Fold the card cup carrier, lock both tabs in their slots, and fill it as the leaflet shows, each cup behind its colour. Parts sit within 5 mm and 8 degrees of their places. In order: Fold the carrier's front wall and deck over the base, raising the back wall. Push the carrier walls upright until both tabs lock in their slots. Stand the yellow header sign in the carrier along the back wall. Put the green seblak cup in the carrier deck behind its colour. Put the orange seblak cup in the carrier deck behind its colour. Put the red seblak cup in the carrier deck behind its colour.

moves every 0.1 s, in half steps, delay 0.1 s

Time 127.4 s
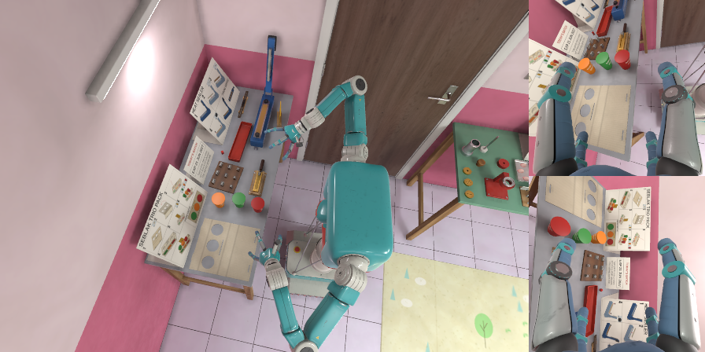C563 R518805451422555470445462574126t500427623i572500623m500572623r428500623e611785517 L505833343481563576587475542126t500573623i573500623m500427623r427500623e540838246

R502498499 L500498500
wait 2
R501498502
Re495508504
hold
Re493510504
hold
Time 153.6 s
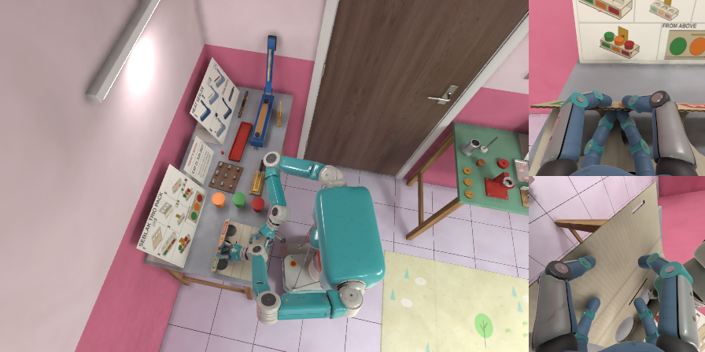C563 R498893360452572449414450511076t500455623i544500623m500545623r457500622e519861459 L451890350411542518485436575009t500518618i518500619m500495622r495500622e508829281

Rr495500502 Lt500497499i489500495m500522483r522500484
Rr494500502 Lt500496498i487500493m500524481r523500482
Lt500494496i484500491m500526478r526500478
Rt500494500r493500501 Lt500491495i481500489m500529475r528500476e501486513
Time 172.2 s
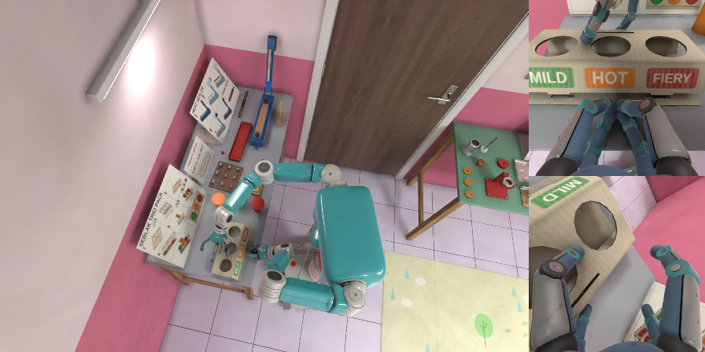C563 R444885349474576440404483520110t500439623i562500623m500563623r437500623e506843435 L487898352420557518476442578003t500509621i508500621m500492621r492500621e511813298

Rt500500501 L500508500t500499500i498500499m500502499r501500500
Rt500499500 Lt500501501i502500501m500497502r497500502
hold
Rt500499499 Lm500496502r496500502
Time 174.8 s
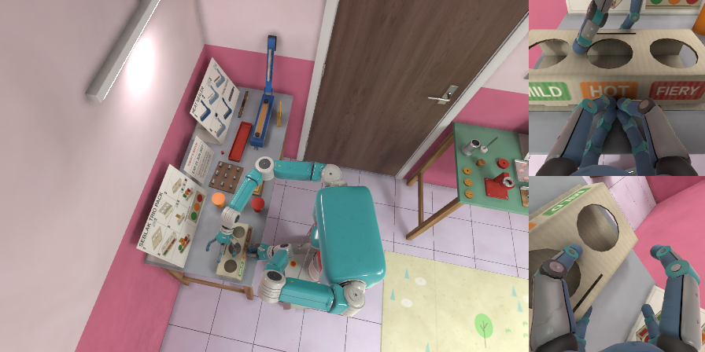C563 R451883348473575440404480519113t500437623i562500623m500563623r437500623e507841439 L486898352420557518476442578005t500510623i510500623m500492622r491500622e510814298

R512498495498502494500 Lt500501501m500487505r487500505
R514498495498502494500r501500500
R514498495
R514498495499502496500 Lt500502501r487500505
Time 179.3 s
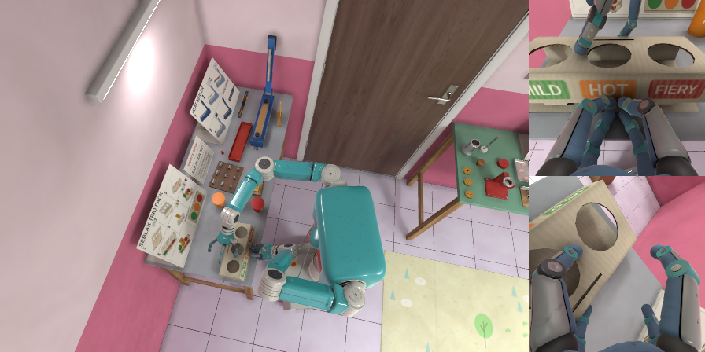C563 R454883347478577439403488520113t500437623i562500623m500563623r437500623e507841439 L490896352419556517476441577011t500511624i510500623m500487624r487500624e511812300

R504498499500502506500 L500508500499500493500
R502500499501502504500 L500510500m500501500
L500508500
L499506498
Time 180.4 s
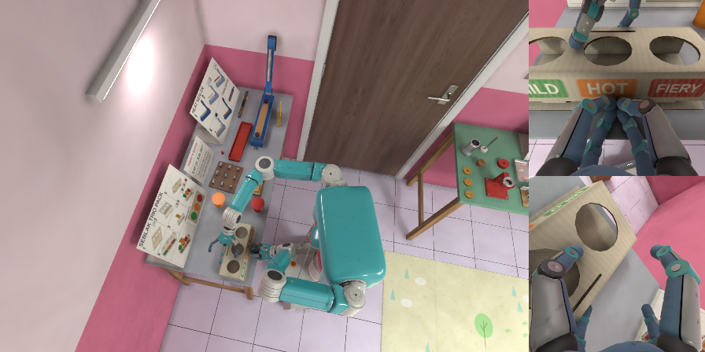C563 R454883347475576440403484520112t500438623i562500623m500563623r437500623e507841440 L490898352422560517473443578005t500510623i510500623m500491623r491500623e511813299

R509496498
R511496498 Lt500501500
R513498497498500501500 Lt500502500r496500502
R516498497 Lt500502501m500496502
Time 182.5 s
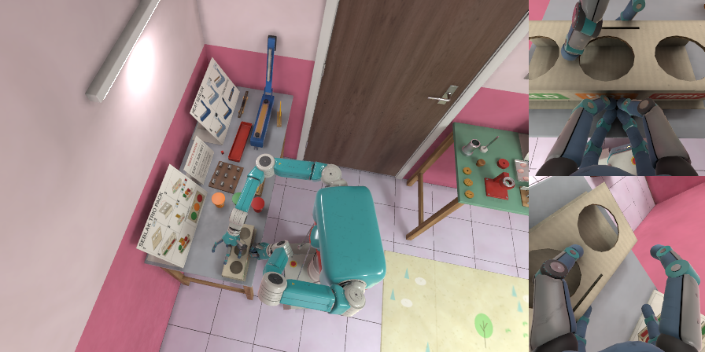C563 R459882346470575441405476519112t500437624i562500623m500563623r436500624e507840442 L490898352431571515465450579005t500510623i510500623m500491622r491500622e511809295

R506504498
Rt500500499r502500500 Lm500491504
hold
Lm500490504r489500504
R504504499501502502500r501500500
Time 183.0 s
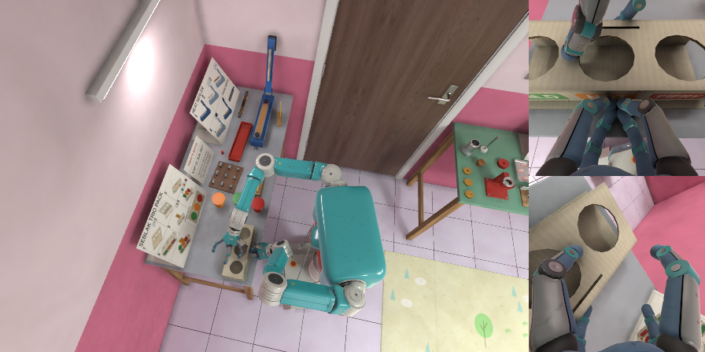C563 R459882346469574441405475519112t500437623i562500623m500563623r437500623e507839443 L490898352432572515465451580006t500510623i510500623m500491622r491500622e511809295

R506504498502502509500
R509506498503502516500 Lr489500505
R509508498503502516500 Lm500489504
R506510498504502510500t500499501r502500500 Lm500489505r488500505
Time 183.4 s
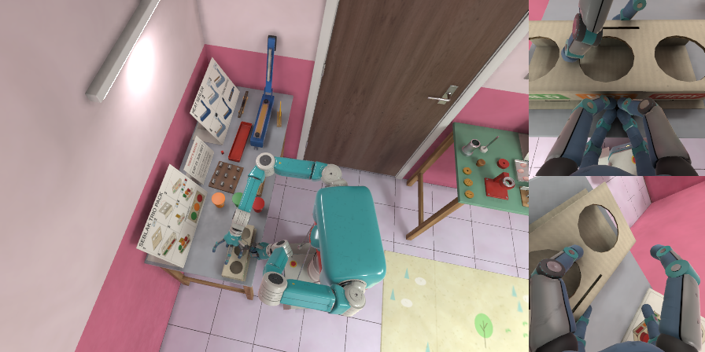C563 R459882346464572441407468518111t500438622i562500623m500563623r437500623e508838443 L490898352432572515465451580006t500511623i510500623m500491623r491500623e511809295

R504512499504502507500
R502514499503504503500t500498501
R497516500502504496500 L497506500501500504500
R493514501501504489500t500497500 L499506498502500509500m500489504e499508511
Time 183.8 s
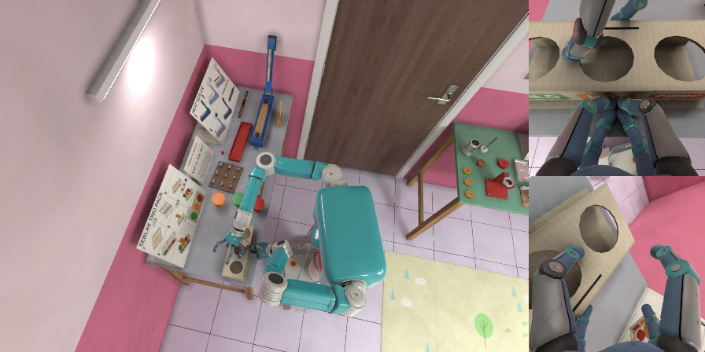C563 R460881346462572441408466518111t500439623i562500623m500563623r438500623e508838444 L490898352432571515465451580007t500511623i511500623m500490623r490500623e511809295

R490512501500504482500t500497500 L499506498503500513500t500503501
R487508501497502479500t500497500 L499506498505500517500r488500504
R487502501496502480500r499500500 L499506498503500516500t500502501
R491498502495502486500t500501500 L500506500502500511500
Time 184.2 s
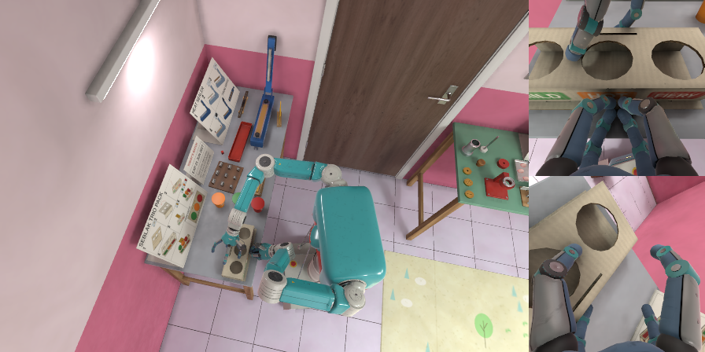C563 R458883346472576441404480519114t500435623i562500623m500563623r439500623e507839442 L490898352425563517471445578009t500512624i511500623m500490623r489500623e511811297

R496496501496500493500r498500500 L500506500501500507500t500501501
Lt500499500
Lr490500504
Lm500491503
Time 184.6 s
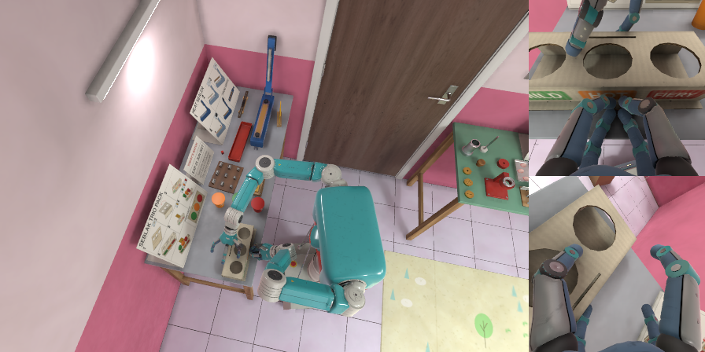C563 R457883346476576439403486520113t500437623i562500623m500563623r437500623e507840441 L490898352422560517474443578010t500512624i511500623m500489624r489500624e511813299

R498496501t500504500i496500500m500495500r504500500 L500504500t500502499i504500500m500487503r486500503
R494482502t500512500i488500500m500488500r512500500 L510494496t500511499i512500500m500477501r476500502
R490462504m500488500r512500500 L520478490t500519499i520500500m500466499r465500499
R490438504t500509500i489500500m500488500r512500500e497462500 L519468476499504498500t500525500i526500500m500458495r457500495
R492426509503500500500t500505500i489500500m500488500r512500500 L508462461499510498500t500526500i529500500m500455491r454500490
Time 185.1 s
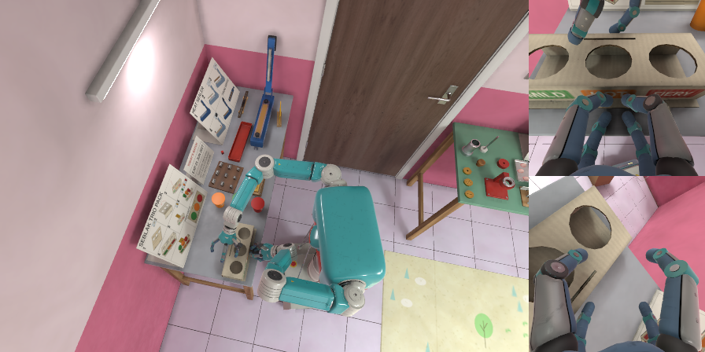C563 R456881347476576439403486520099t500444624i556500623m500556623r444500623e507838441 L491896351422560517474443578023t500517623i516500623m500480624r481500624e511811298

R502438533506496500500t500504500i488500500m500488500r512500500 L495458446499516498500t500523500i525500500m500475496r461500489e512446428
R518458559506492500500t500505500i488500500m500488500r512500500 L486456435499520498500m500496501r492500500e520440411
R529476584508490501500t500507500i488500500m500488500r512500500 L484456434497520497500m500508504r509500505e527450391
R536486596511490501500t500508500i488500500m500488500r512500500 L483458432499520496500m500510504r517500507e535470370
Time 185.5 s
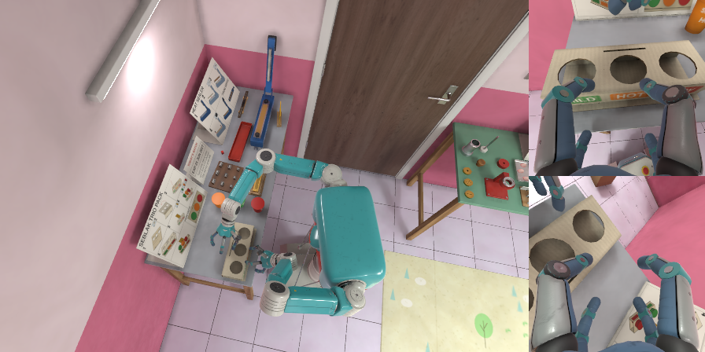C563 R456867354478577441403485517076t500452623i542500623m500541623r459500623e508830446 L491887340425561525481444581097t500549624i548500624m500438620r431500617e514800283

R539490602511488501500t500510500i488500500m500489500r511500500 L482458431499520496500e546486358
R539490602511486501500t500512500i494500500m500495500r505500500 L483456430497520497500e558494361
R539492602511488501500t500512500i495500500m500496500r505500500 L485456431497520497500r503500500e570496374
R539492602511488501500t500503499i495500499m500495499r505500499 L483456430497520497500m500501500e579494387
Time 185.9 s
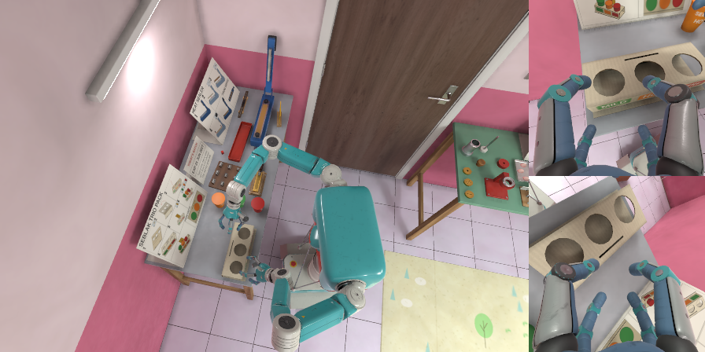C563 R464865376482582446402483507053t500463624i529500623m500529623r471500623e516827464 L488879326432564535492446584091t500551623i551500623m500447623r447500623e523795254

R540492600510488499500t500509497i483500495m500483495r517500495 L483458430497520497500e582492409
R539490602511488498500t500503499i497500499m500498499r502500499 L485458431497522497500e583486427
R539492602513486499500t500510497i490500496m500491496r509500496 L486458433497522497500e577476454
R538490600511486501500t500500501i508500502m500507502r493500502 L485460438497520497500e564462479
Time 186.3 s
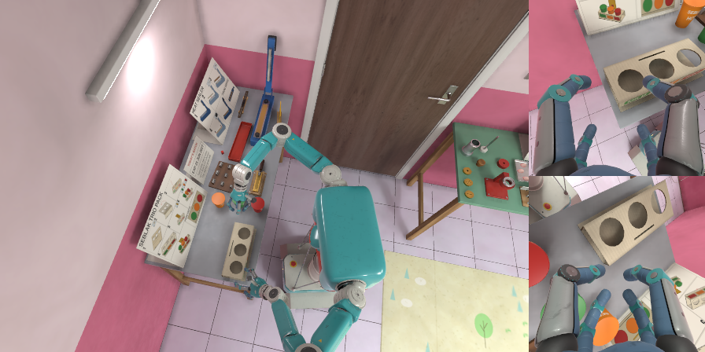C563 R473864398486586451402483497034t500472622i519500621m500519621r481500621e527824479 L484870311439566544504447585090t500552623i551500623m500448623r448500623e541793233

R539492602511488501500t500500501i507500502m500506502 L491472463499512498500e536472495
R539492602511488501500
R538492600511488501500t500499501
R536490601511488501500r498500501
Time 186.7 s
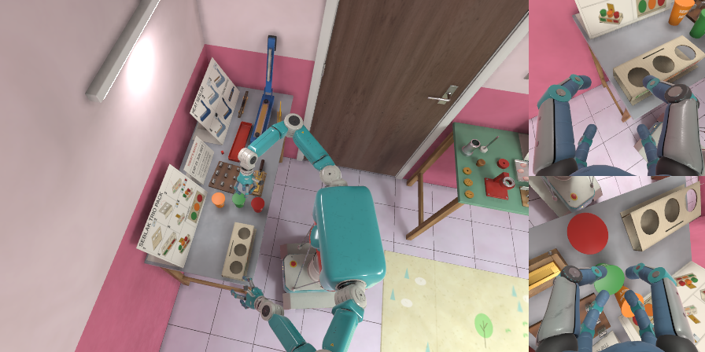C563 R480862418489589457402482487037t500474622i524500622m500524622r476500622e542820490 L482864302444567549512447584090t500552623i551500623m500448623r448500623e550788230

R539490602511488501500
R538490600511488501500
R538492600513488499500
R539492602513488499500 L500498500
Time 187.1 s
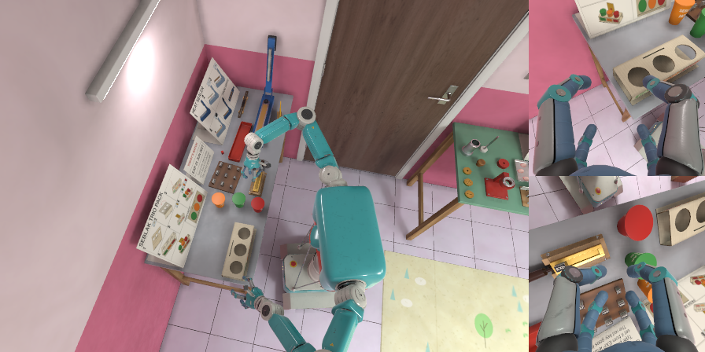C563 R490861443492593464405483476040t500473623i527500623m500526623r473500623e557816496 L482864303444567549512448584090t500552623i551500623m500448623r448500623e550788230

R539490602510486499500
R538490600511486501500
R538492600511488501500
R539492602511488501500
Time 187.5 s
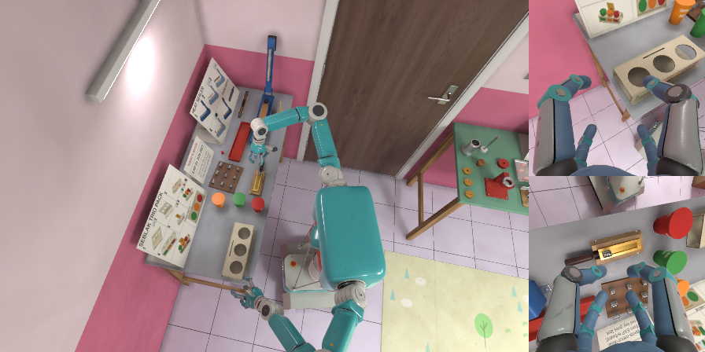C563 R498859465495596472408485465040t500473623i527500623m500526623r473500623e571811499 L482864303444567549512448584090t500552623i551500623m500448623r448500623e550788231

R539492602511488501500
R539490599511488501500
R538490600511488501500
R538492600511486501500
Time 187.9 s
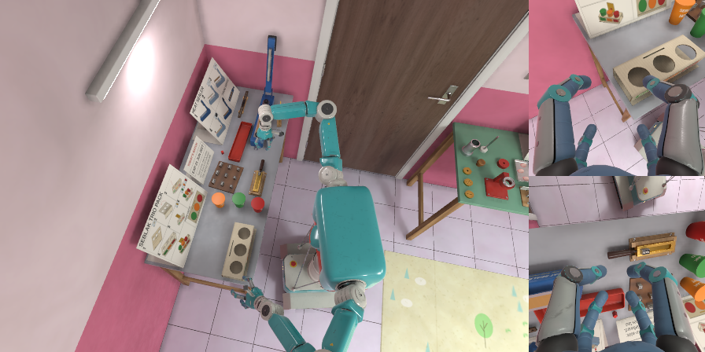C563 R506858488497598480411488456040t500473623i527500623m500526623r473500623e581806498 L482864303444567549512448584090t500552623i551500623m500448623r448500623e550788231

R539492602511486501500
R539492602511488501500
R538492600511488501500
R538492600513488499500
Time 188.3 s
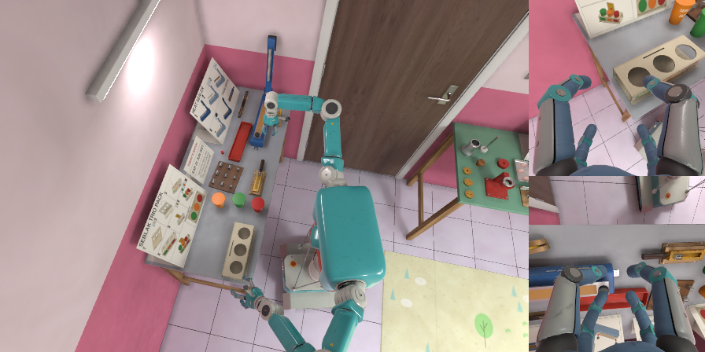C563 R515857510497599487416491447040t500473623i527500623m500526623r473500623e586803497 L482864303444567549512448584090t500552623i551500623m500448623r448500623e550788231

R539492602513488499500
R539492599511488501500
R538492600513486502500
R538492600513486502500
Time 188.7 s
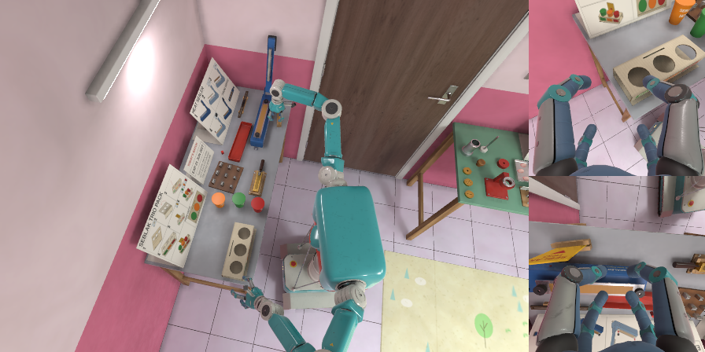C563 R522855530498600495420496440040t500473623i527500623m500526623r473500623e586803497 L482864303444567549512448584090t500552623i551500623m500448623r448500623e550788231

R536490599511488501500
R535490594511488501500
R523496560
hold
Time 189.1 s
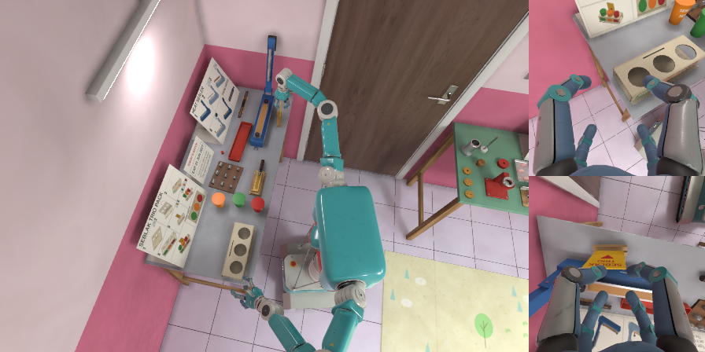C563 R531854551497600503427500432040t500473623i527500623m500526623r473500623e582807498 L482864302444567549512448584090t500552623i551500623m500448623r448500623e550788231

hold
R502496499
R500500500t500504500i496500500m500497500r505500500
R493514504t500505500i495500500m500496500
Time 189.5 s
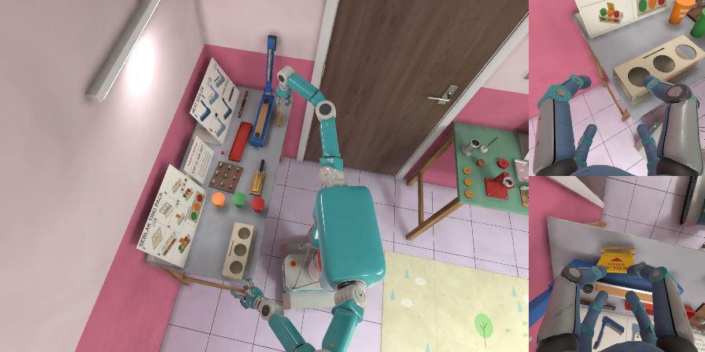C563 R533854556497600505428501431040t500473623i527500623m500526623r473500623e581807498 L482864302444567549512448584090t500552623i551500623m500448623r448500623e550788231

R487530506r505500500
R488538508t500505500i495500500m500496500r506500500
R492536507501502502500t500505500i495500500m500496500r506500500
R497534503t500505500i495500500m500496500r506500500
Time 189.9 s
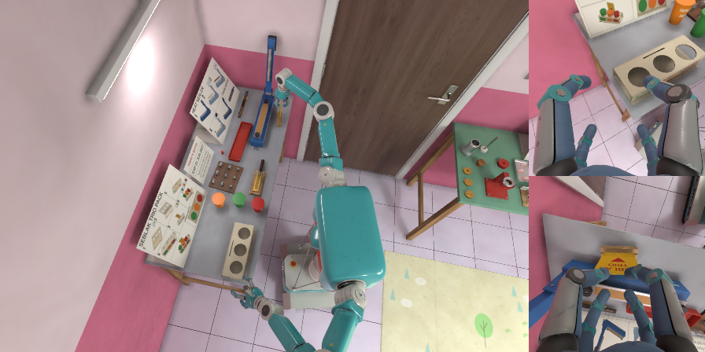C563 R530860558497600505428502431031t500478623i522500623m500523623r478500623e578810499 L482864303444567549512448584090t500552623i551500623m500448623r448500623e550788231

R500534500t500505500i495500500m500496500r506500500
R500536500t500505500i495500500m500496500r506500500
R501534502t500505500i495500500m500496500r506500499
R500520500t500505500i495500500m500496500r506500499
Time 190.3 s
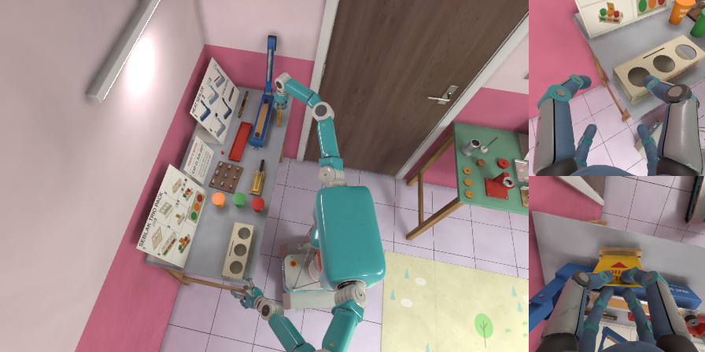C563 R530868558497600506427502431021t500484623i517500623m500518623r485500624e578811500 L482864303444567549512448584090t500552623i551500623m500448623r448500623e550788231

Rt500505500i495500500m500496500r506500500
Rt500505500i495500500m500495500r505500500
Rt500505500i494500500m500495500r505500500
Rt500499499i494500499m500495500r500500499
